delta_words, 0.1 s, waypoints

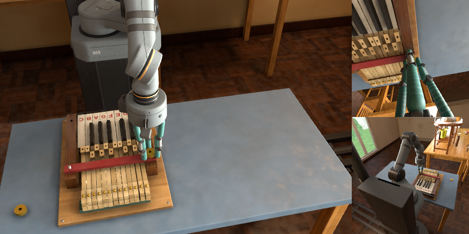R -76 759 687, 0 100 0, 72 0 70, 28. Base. Camera 840, 0 67 74, 100 0 0

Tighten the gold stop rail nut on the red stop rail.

R right 1 cw 9 close 10 B500499500
